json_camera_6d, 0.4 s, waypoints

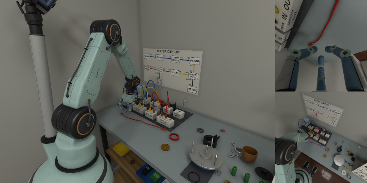R -82 126 1036, -20 79 57, -57 38 -73, 24, tips 0 -20 146, 17 10 147, -17 10 147. Base. Camera 590, -5 -93 -38
{"arm": {"position": [-0.082, 0.126, 1.036], "rotation": [0.799, 0.473, -0.371, -0.565, 0.381, -0.732], "gripper": 0.024, "thumb": [0.000, -0.020, 0.146], "index": [0.017, 0.010, 0.147], "middle": [-0.017, 0.010, 0.147]}, "base": [0.000, 0.000, 0.000]}

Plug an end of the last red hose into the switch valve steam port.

{"arm": {"position": [-0.059, 0.130, 1.008], "rotation": [0.985, 0.153, 0.085, -0.014, 0.554, -0.833], "gripper": 0.024, "thumb": [0.000, -0.020, 0.146], "index": [0.017, 0.010, 0.147], "middle": [-0.017, 0.010, 0.147]}, "base": [0.000, 0.000, 0.000]}
